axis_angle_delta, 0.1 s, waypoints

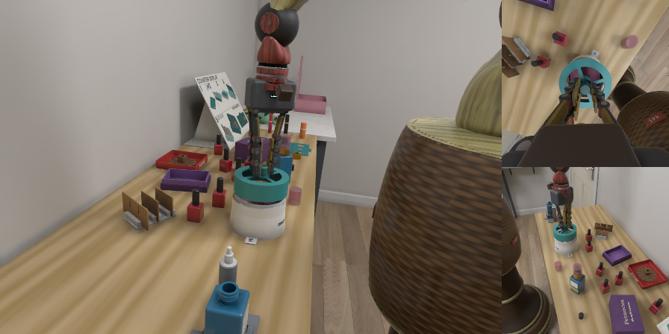R 433 83 149, 1 0 -100, -62 -79 -1, 21. Base. Camera 94 646 382, 52 -78 -34, -82 -57 7

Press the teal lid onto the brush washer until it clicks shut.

position: 0.1 0.0 -1.7; gripper: 0.0
base: 0.0 0.0 0.0
